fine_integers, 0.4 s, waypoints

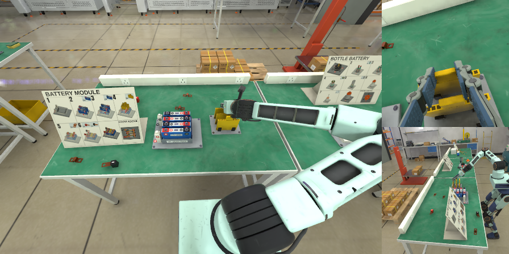R 590 -95 924, 77 -2 -64, -2 -100 1, 35. Base. Camera -5 132 1487, 62 -3 -78, -4 -100 0
59012,-9473,92406,28317,-160,13207,3474,0,0,0

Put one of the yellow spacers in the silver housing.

58825,-8413,101332,28331,-174,13203,2556,-3,5,0
